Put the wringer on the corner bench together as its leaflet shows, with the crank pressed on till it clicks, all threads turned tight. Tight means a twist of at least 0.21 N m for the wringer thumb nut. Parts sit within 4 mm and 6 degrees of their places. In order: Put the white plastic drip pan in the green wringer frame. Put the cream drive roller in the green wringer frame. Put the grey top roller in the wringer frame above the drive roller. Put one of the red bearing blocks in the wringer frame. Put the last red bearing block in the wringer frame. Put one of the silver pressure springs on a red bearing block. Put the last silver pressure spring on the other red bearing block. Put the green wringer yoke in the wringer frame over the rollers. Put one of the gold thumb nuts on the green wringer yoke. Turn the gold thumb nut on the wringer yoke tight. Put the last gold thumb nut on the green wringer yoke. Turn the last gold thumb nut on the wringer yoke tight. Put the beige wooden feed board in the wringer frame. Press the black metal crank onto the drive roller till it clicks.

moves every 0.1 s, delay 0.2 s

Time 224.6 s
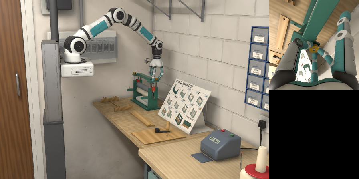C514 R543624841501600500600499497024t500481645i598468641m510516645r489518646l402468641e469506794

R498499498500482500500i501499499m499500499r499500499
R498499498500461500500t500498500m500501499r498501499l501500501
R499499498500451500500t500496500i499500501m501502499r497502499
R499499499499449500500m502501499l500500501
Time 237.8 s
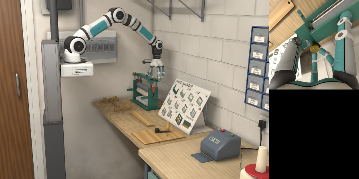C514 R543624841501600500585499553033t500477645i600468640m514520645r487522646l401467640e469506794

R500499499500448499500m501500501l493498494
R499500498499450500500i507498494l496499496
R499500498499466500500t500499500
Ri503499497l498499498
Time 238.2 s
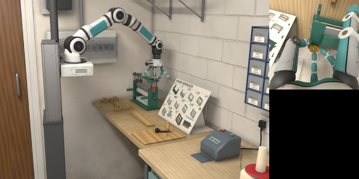C514 R543624841501600501521499598040t500473646i609464633m517523646r484523646l390464632e469506794

R498499499500498500500i503499497
hold
Rt500501500l496499496
R499499498t500504500m500496500r502497500
Rt500505500m499495500
Rt500505500
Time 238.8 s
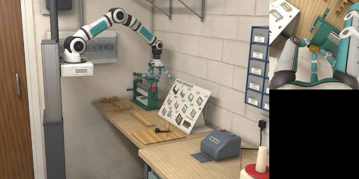C514 R543624841500600500500500600040t500472646i610464632m514524646r484523646l391465633e469507794

Rt500505500m499495500r502497500
Rt500505500m499495500r502497500
Rt500505500m499495500r502497500
Rt500499500m499495500r502497500
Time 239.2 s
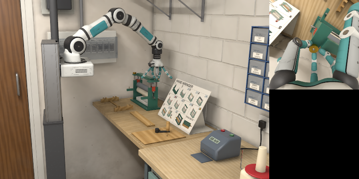C514 R543624841500600500500500600031t500478646i610464632m512520646r486520646l391465633e469507794

Rt500503498m500497499r501498499
Rt500514493i500500499m495490494r506491495l498499498
Rt500523486i497501502m490484489r511485490l501500501
Rt500525484i494502505m489482487r512483488l504501504
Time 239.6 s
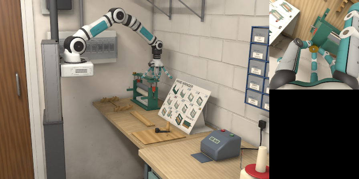C514 R543624841500600500500500600026t500479647i610464631m511518647r487518646l391465633e469507794

Rt500518489i494502505m492486491r509487492l506502505
R499498499501509500500t500518489i496501503m491485491l506502505
R499498499501519500500t500521487m490484489r510485490l505502504
R499498499500524500500t500518490i498501501m491487492r507487492
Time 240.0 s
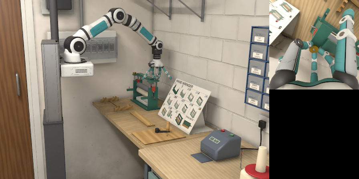C514 R543624841500600500502500600024t500481646i602467639m511517646r488517646l396466637e469507794

R499498499500525500500m490488492
R499498498500525500500t500517490i498501502m489489492r505485492
R500498498500525500500t500518490i496501503m488490492r504483492
R500498498500525500500t500519488m485489490r504480490l501500500
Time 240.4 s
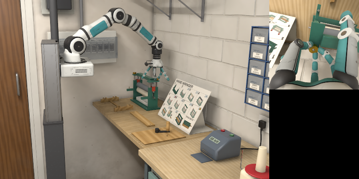C514 R542624841500600500537500593022t500482646i599468640m512514646r491519645l400468640e469507794

R500498498501524499500t500522486i499500500m483488489r503477488
R500498498501516499500t501522485i502499498m482488488r503475487
R500498498500507500500t501522485m482489488r502474487l504501502
Rt501522485m482490488r501474487l506502503
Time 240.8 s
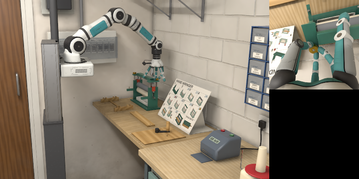C514 R542624841501600500567499574022t500483645i596469643m513512645r494521645l401468640e469507794

hold
R499499498500500500500t501522485m481491488r500473486l505502503
Rt501522485m481491489r500472486l505502502
Rt502522485m481492489l504501502
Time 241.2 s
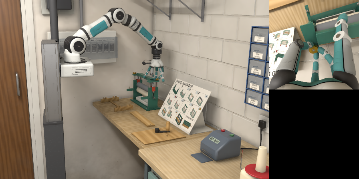C514 R542624841501600500569500572021t500483645i595469643m513512645r494521645l406470643e469507794

Rt502522485
Rt502521486m484491490r501473486
Rt501511494i502499499m493495496r502487494
Rt500499500i501500500m500499500r501500500
Rm500501500r499500500
Rr499500500l499500500
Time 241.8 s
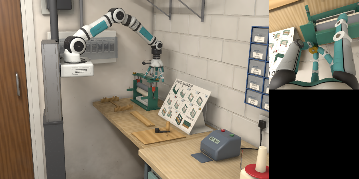C514 R542624842500600500569500572022t500483645i594469643m512513645r493521645l411471645e469507794

Rt500500499m499501499r498500500
Rt500498500i503499498m499502500r497500500l497499498
Rt500493500i506498496m502506500r493503500l494498496
Rt500492501i513496491m502508501r492503501l488496493
Ri510497493m502507501r490502501l487496492
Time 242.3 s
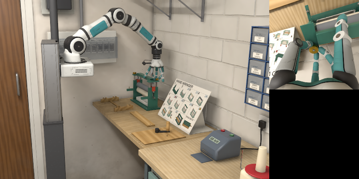C514 R542624841500600500569500572028t500480645i594469644m514515646r492524645l409471644e469507794

Ri512496491m501504501r495499501l487496491
Ri506498495r498497500l489496491
Ri506498495r501497500l492497493
Ri506498495l495498495
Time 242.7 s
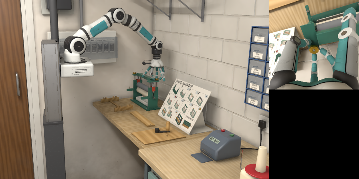C514 R542624841500600500570500572040t500473646i606466636m516522646r483525646l395466635e469507794

hold
Rt500499500i503499497r499500500l498500499
R499493498t500495500m503504500r497503500
R498483496t500492500m505507500r495506500
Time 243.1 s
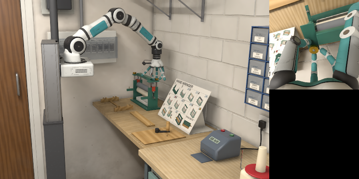C514 R542624841500600500569500572039t500473646i611464631m516522647r484522646l388464630e469507794

R494479487500502500500t500490500i503499497m506509500r494509500
R488481475500504500500t500489500m507509500r493510500
R483491465500506500500t500490500m506508500r494509500
R480504457500507500500
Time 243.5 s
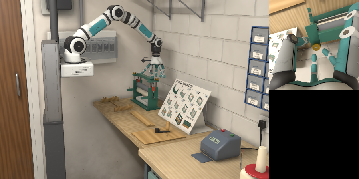C514 R541618838501600500571500570056t500464646i611464631m521529647r479529646l387464629e467502792

R479514455500507500500
R480519456500508501500
R480523458500508501500
R480526459500507500500
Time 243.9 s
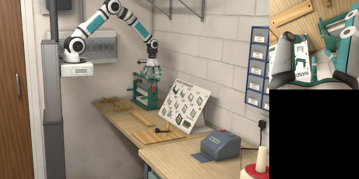C514 R532621819501600500578499563072t500455646i612464630m526535647r474536646l387464629e463493784

R481528460500507500500
R482530461499508500500
R483533463499508500500
R483535465500507500500
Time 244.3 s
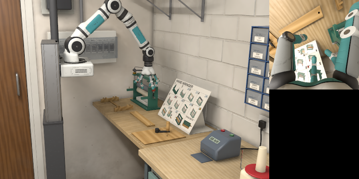C514 R524633802500600500585500553073t500455646i612464630m526536647r474536646l387464629e464491778

R485538468500506500500
R487540472500506500500
R489542477500505500500
R492541483500503500500
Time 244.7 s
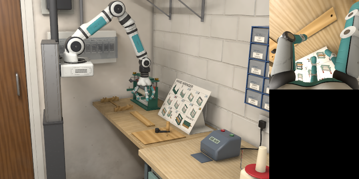C514 R518650787500600500590500544073t500455646i612464630m526536647r474536646l387464629e470496773

R495536489500502499500
R497531494
R497524497
R498518498
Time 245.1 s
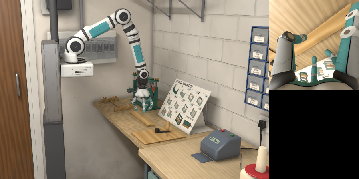C514 R515668781500600500592500539073t500455646i612464630m526536647r474536646l387464629e480508772

R499511499500500500500
hold
hold
R499500499
